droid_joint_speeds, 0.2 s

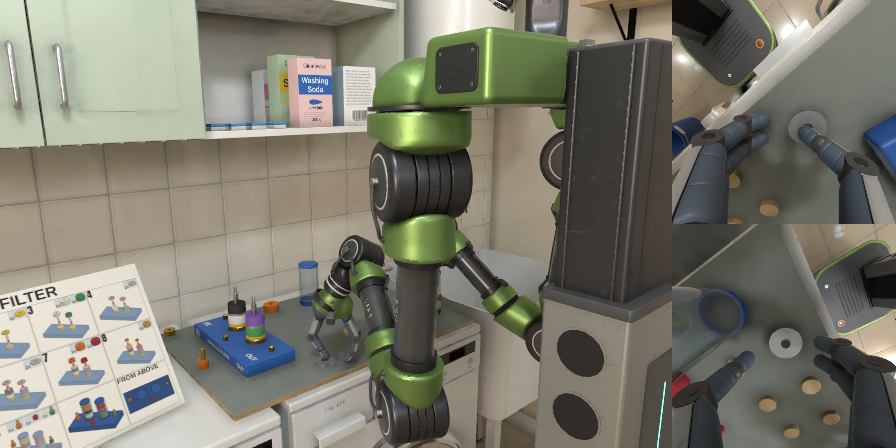R joints -16 -3 136 -25 -99 -151, 431 -168 62, 0 0 -100, -91 41 0, 64, tips 0 -41 145, 12 40 147, -12 40 147. L joints -24 -2 130 -37 -108 -129, 415 131 34, -3 -3 -100, 71 71 -5, 30, tips 0 24 145, 12 -23 147, -12 -24 147. Torso joints 566. Base. Camera -416 737 546, 79 -58 -21, -60 -80 -3

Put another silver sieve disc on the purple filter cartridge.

[0.00, 0.00, 0.00, 0.00, 0.00, 0.00, 0.49, 0.000, 0.000, 0.000, 0.000, 0.000, 0.000, 0.000, 0.000, 0.000, 0.00, -0.01, -0.01, 0.00, 0.01, 0.01, 0.76, 0.000, 0.000, 0.000, 0.000, 0.000, 0.000, 0.000, 0.000, 0.000, 0.000, 0.000, 0.000, 0.00]
